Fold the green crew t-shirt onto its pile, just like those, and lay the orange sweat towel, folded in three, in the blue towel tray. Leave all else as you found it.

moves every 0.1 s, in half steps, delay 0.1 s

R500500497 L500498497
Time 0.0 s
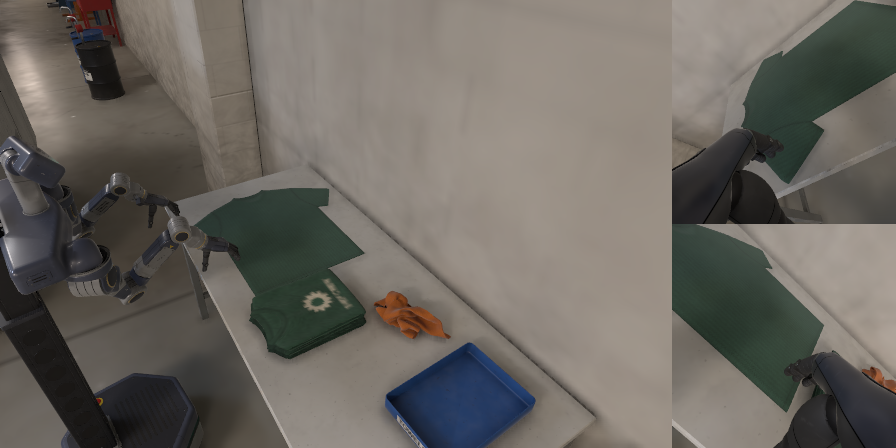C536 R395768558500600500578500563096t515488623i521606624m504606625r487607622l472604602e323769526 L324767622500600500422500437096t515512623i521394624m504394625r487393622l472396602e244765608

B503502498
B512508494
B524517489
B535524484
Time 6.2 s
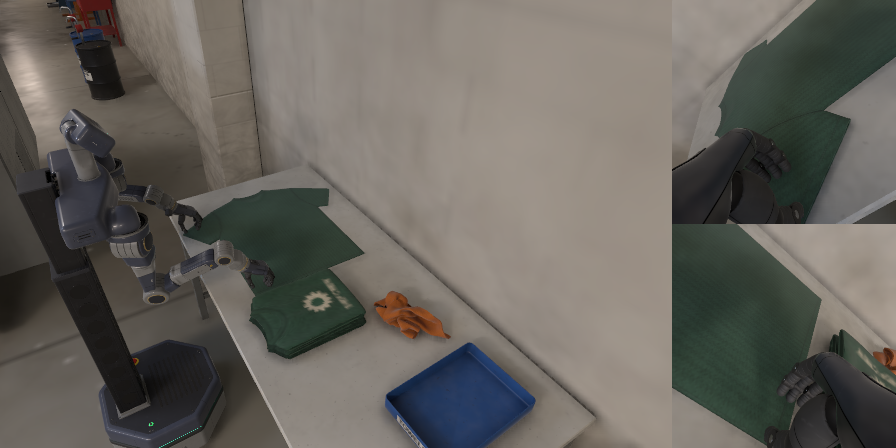C536 R427800562500600500586500552036t515521624i521572625m504572625r488573622l472575609e339784539 L339799650501600500414500448036t515479625i521428625m504428625r488427622l472425609e239747651

R501510498 L500510500501500498500e500488510
R500510500 L500510500e501488511
R498512499 L501510498501500498500e503490510
R500510497501500498500 L500508500e501492508
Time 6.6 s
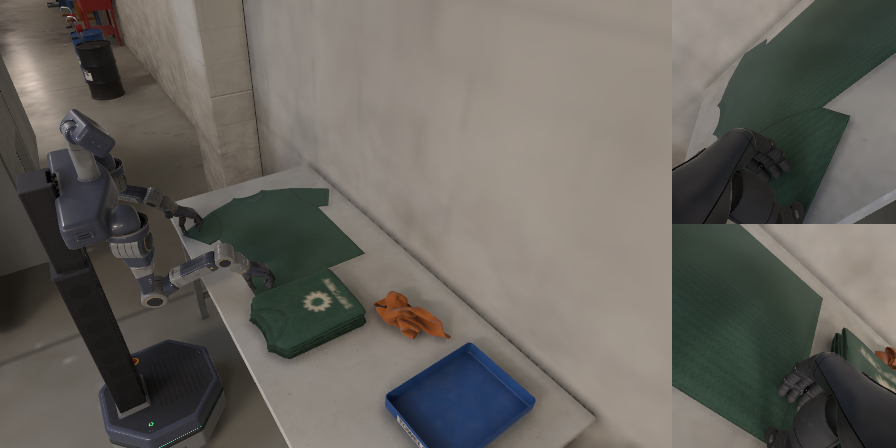C536 R427802563501600500586499552036t515521624i521572625m504572625r488573622l472575609e338785536 L340802650501600501414502448036t515479625i521428625m504428625r488427622l472425609e239745654

R501508498 L498506499501500498500e503488510
R500506500 L498504499e501488511
Le502494507
hold
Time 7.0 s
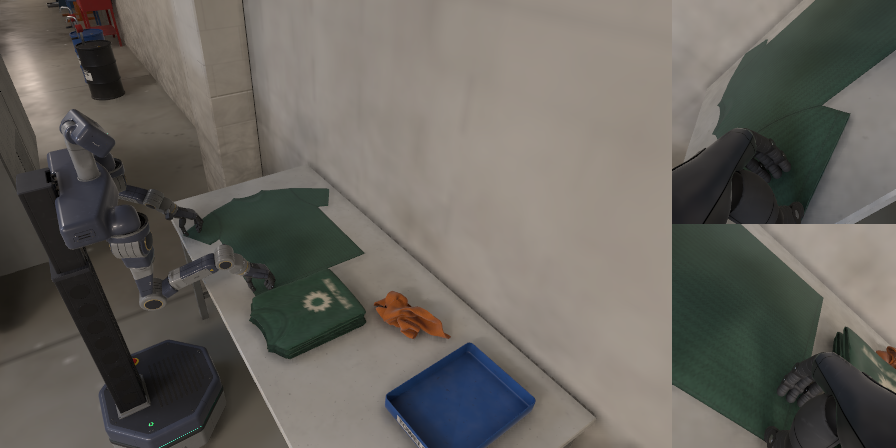C536 R427803563501600501586499552036t515521624i521572625m504572625r488573622l472575609e338785534 L340803650502600501414502448036t515479625i521428625m504428625r488427622l472425609e240743655

hold
R498502499 L501502498e502496507
R498504499t500501500i500501500r500497500l500497500 L501504498t500499500r500503500l500503500e505490514
R501504498t501507499i500498500m500499500r500494500l500494500 Lt500493499i500503500m500501500r500506500l500506500e506486515
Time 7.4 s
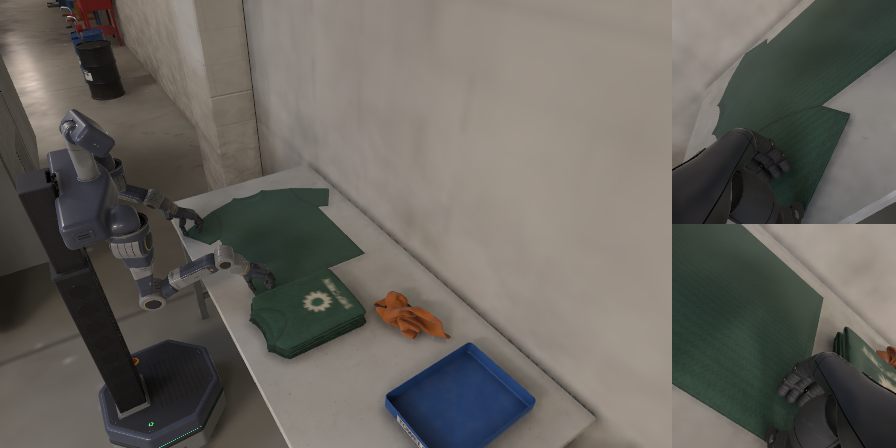C536 R427803563501600501586498552036t515521624i521572625m504572625r488573622l472575609e337785534 L340803650502600501414502448036t515479625i521428625m504428625r488427622l472425609e241741657

R503504500t501515497i500494499m500496499 L502504501t501486497i500506499m500503499
R504504501t502524493i500488497m500493498 L503504502t502477493i500511497m500506498e507490513
R504502501t503529489i500484496m500491498r500497500l500497500 L504502501t503471489i500516495m500509497r500502500l500503500e508486519
R503502500t502522491i500486496m500492498r500497500l500496500 L503500500i500513496m500508498r500503500e507490513
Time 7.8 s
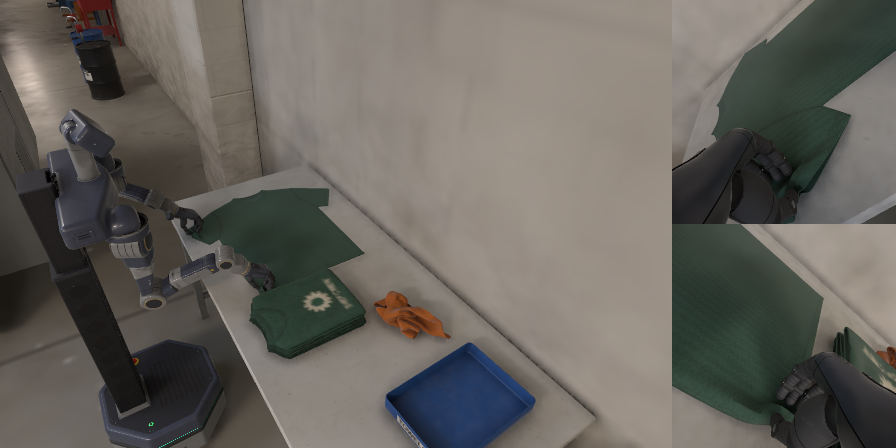C536 R428803563501600501586499552001t517546618i521561623m504564623r488566622l472568609e338785536 L341803651502600501414502448001t517453617i521440622m504436623r488433622l472432609e242739660

R501500498t501513495i500490498m500493499r500495500l500495500 L503498500t501487495i500509498m500506499r500504500l500504500
R501500498t501509497r500496500l501496500 L503498500t501491497i499509498m500504500r500504500l500504500
R503500500t501508497r500496500l501496500 L503498500m500503500r500504500l501504500
R504502501t500508497m500496499r500496500l500496500 L504498501t501492497i499511497m500503500r500504500l501504500
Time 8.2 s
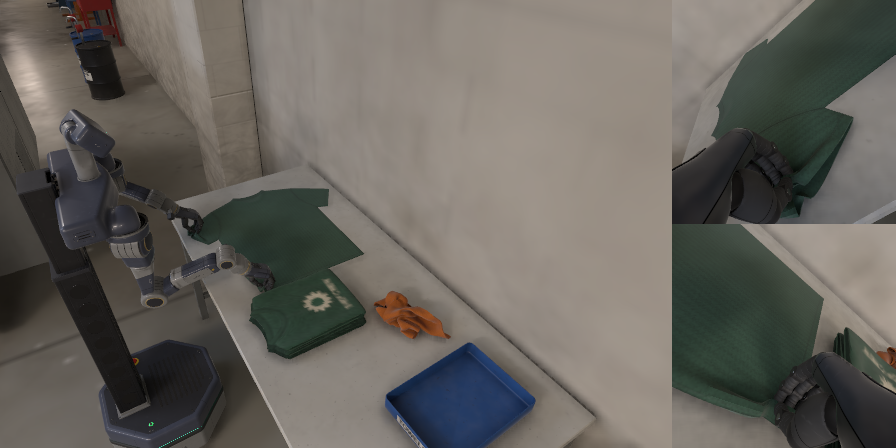C536 R428803563501600501586499552000t517547619i521561624m504561623r488562622l473564609e338785537 L341803651502600501414502448000t516452618i521439623m504440623r488438622l472436609e243738661

R504502501t500508497i499490497m500496499 Lm500503500r500504500l500504500
R504502501m500496499r500497500l500498500 L503500500m500503500
R503502500t501512495i499487496m500494499l500498500 L503500500t502488495i500513496m500504499r500502500l500502500
R503502500t502516493i499485495m500493498r500498500 L504498501t502487494i500514495m500504499r500502500l500502500
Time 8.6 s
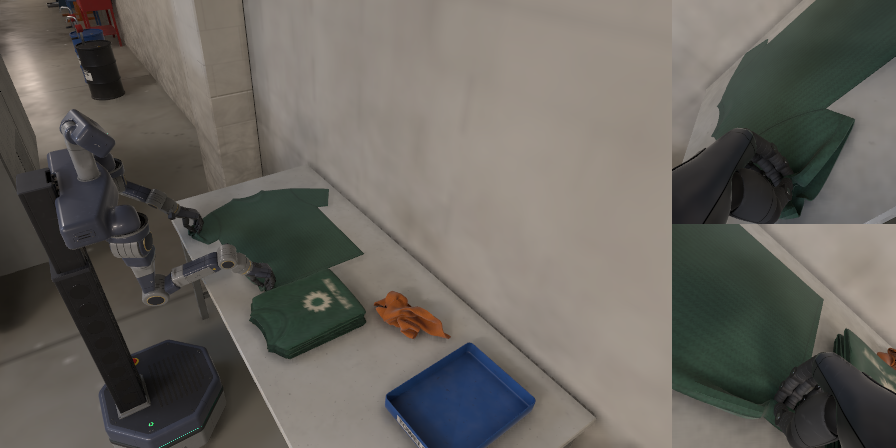C536 R429803564501600501586499552000t517546619i521560624m504560624r488558622l472560609e339784539 L342803652502600501414502448000t516452618i521440624m504442623r488442622l472440609e244739662

R503502500t502517492l500498500 L504498501t502485493i499515495m500504499
R504502501t502519491i499483494m501492497r500498500 L503500500t502483491i499517494m500505498r500502500l500502500
Rt502519490l500498500 L503500500m500505498
R503502500t502520490i500482493m501491497r500498500 L504500501t503482491i499518493m500506498r500502500l500502500
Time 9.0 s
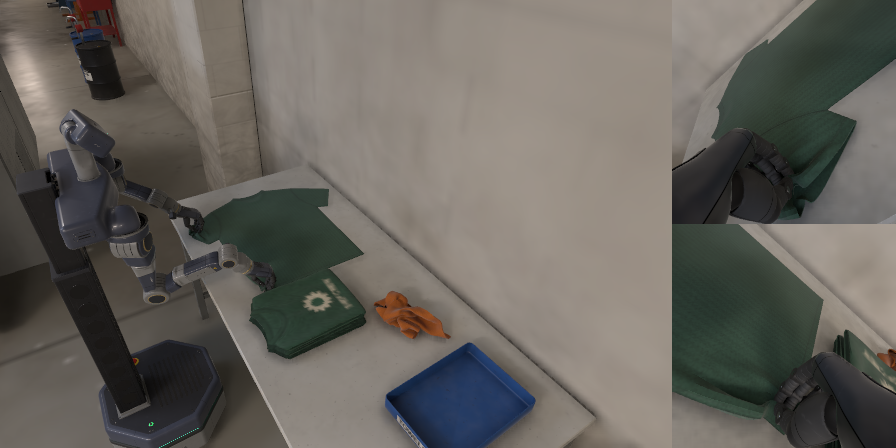C536 R430803565501600501586499552000t517547620i520560625m504559625r488556622l472558609e339784540 L343803652502600501414502448000t517451619i522440625m504444623r488444622l472442609e245739663

R503502500i500481492r500498500l500498500
R503504500t502521489
Rm500491496r500498500l500498500 Lt502481490i499519493m501505498r500501500l500501500
Lm501506498
Lr500501500
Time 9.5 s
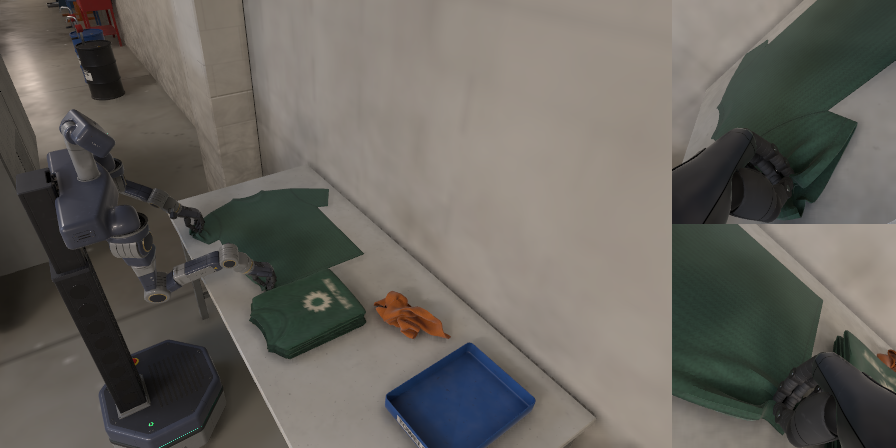C536 R431803565502600501586498552000t517547620i522560625m504558625r488553622l472555609e340784541 L343803652502600501414502448000t517451620i523440625m504445624r488446622l472444609e245739663

Ri498480492 L501500498t502480489i497520492r500502500l501501500
Li497520492m500506497
Rm500491496 Ll500501500
Rt502522489m500490496
Li500521492l500501500
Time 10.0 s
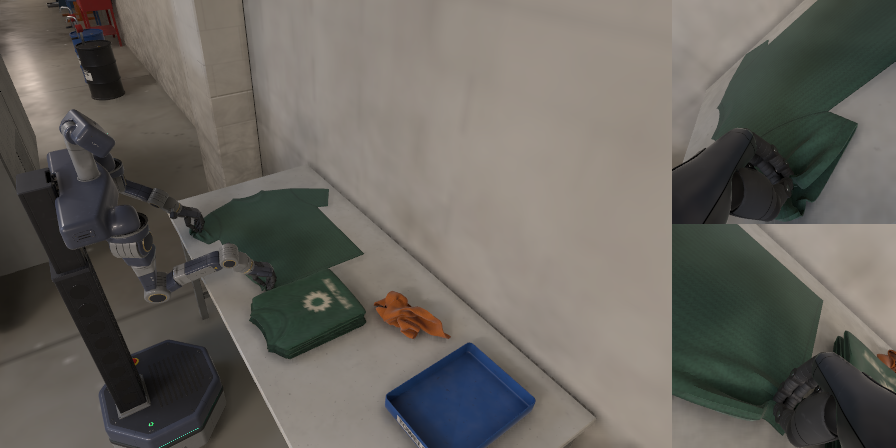C536 R431803565502600501586498552000t517547620i521560626m503558625r488553622l472555609e340784541 L343803652502600501414502448000t516451620i520440626m504446624r488447622l472445609e246739663

Rt502522488
Rt502522488i499479492r500499500l501499500
Lt502479489m501506498
hold
R500504497t502523487i499479491m501490495 Lr500501500
Rr500499500 Lt502479488i496521491m500506497l500501500
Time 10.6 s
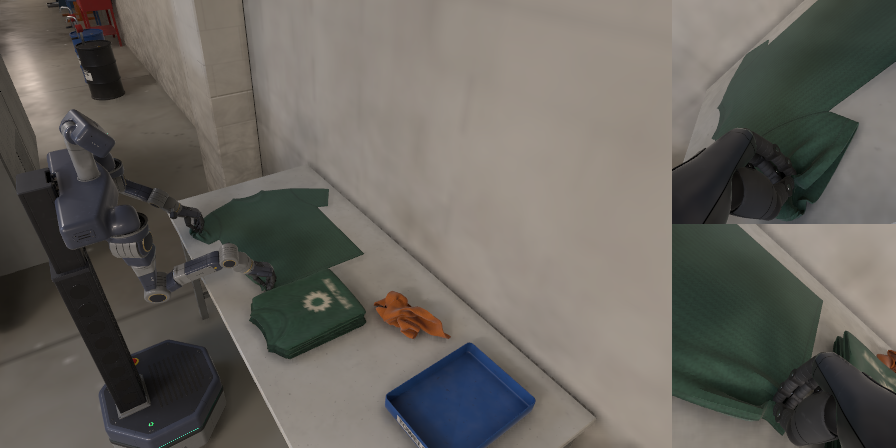C536 R431803565502600501586498552000t517547621i522560626m503558625r488552622l473554609e340784541 L343803653502600501414502448000t518451620i524440626m504447624r488448622l472446609e246739663

L500498497i496522491
R500500497 L503490500r500501500
R500494500499500502500 L506478502499500502500t503479488m501506497
R503490500498500503500 L508466503
R503486500t503518490i497486494 L509458505500500503500
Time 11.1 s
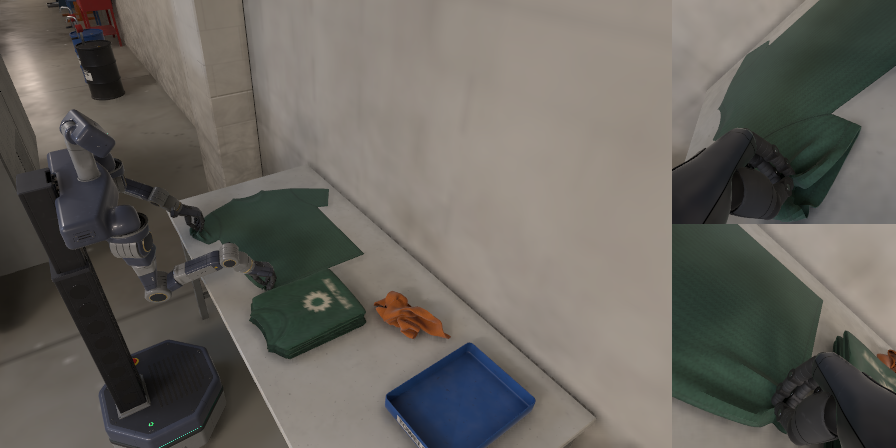C536 R431802565501600500586499552000t516552619i523553624m503556625r488551622l473554609e341783544 L344800653501600501415501448000t517451620i522440626m504447624r488449622l472447609e247736665

R504482501499500504500l500499500 L513456505499502504500
R504482501m502491496 L517456508498502503500
R506484502498500503500i499483493m502490496 L520458510498500503500
R508484503498500503500 L521458512
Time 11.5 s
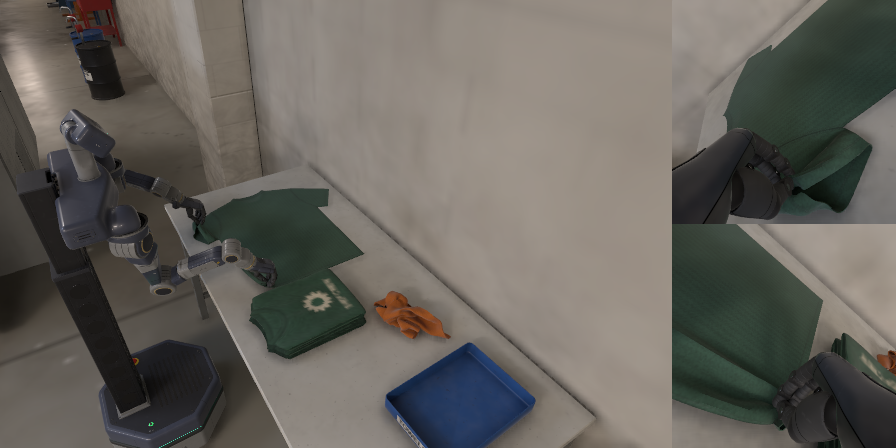C536 R432799566498600499586502551000t516552619i521556625m503557625r488551622l473553609e344781549 L348790655499600499414499449000t517451620i522440626m504447624r488449622l472447609e252730671

R509484505499500504500t503518490r500499500 L524458511e533470523
R509484502498500503500l500499500 L527460514499500502500
R510486503498500503500t503519489m501489495 L530462516
R509486505498500506500 L530464516499500502500
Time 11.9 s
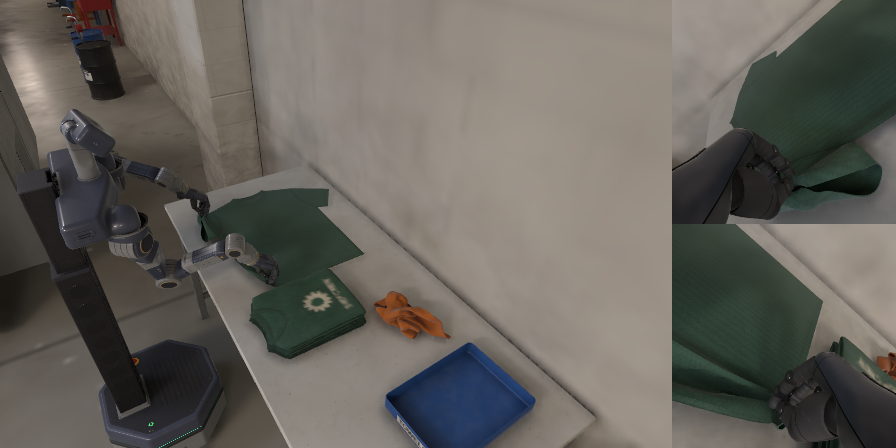C536 R434795567495600497586506551000t517552619i526552624m504557625r488551622l473552609e348777555 L354781659497600498414497449000t517451620i522440626m504447624r488449622l472447609e259724676

R509488505 L530466516
R510488503498500503500 L532468517499500502500
R512488504496500505500 L532470517
R512490504496500505500 L534472519500500503500e536474516
